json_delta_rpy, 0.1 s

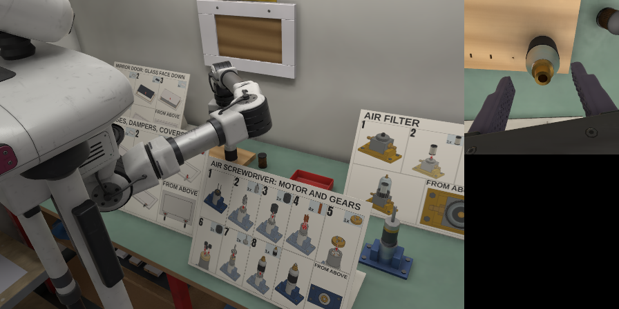R 786 144 955, -1 0 -100, 35 -94 0, 62. Base. Camera -69 -676 1638, 61 58 -55, 65 -76 -9

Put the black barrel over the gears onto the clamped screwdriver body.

{"arm": {"position": {"x": -0.2, "y": 0.2, "z": -12.3}, "rotation": {"roll": -0.1, "pitch": -0.2, "yaw": 0.0}}}
